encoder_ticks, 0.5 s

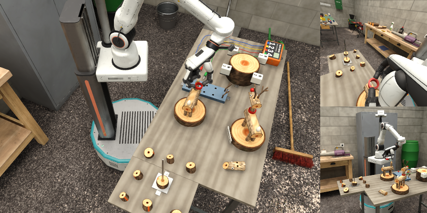R joints 18 17 104 -68 103 136, 444 -309 1103, 9 -39 -91, -97 -23 0, 17, tips 25 40 154, 25 93 156, 9 64 89, -14 61 80, -31 59 73. Torso joints 595. Base. Camera 244 -1112 2026, 1 60 -80, 100 -2 0
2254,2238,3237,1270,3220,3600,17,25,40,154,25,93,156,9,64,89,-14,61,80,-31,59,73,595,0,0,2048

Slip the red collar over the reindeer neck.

2147,2186,3341,1294,3152,3640,2,25,45,153,26,87,154,9,64,90,-14,61,79,-31,59,73,595,0,0,2048
